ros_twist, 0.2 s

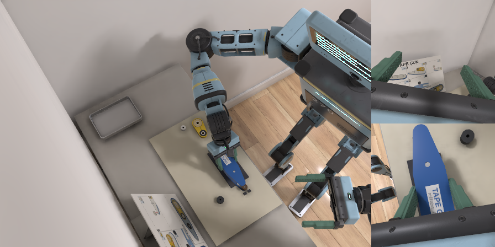R 440 -174 77, 9 39 -91, 98 -20 1, 55. L 515 119 480, 72 -69 -7, -69 -71 -11, 110. Base. Camera 911 126 1444, -31 -34 -89, -73 69 -2

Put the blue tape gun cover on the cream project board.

right_twist: {linear: {x: 0.193, y: -0.138, z: 0.048}, angular: {x: 0.03, y: 0.01, z: -0.04}}
right_gripper: {position: 0.045}
left_twist: {linear: {x: 0.000, y: 0.000, z: 0.000}, angular: {x: 0.00, y: 0.00, z: 0.00}}
left_gripper: {position: 0.110}
cmd_vel: {linear: {x: 0.000, y: 0.000}, angular: {z: 0.00}}
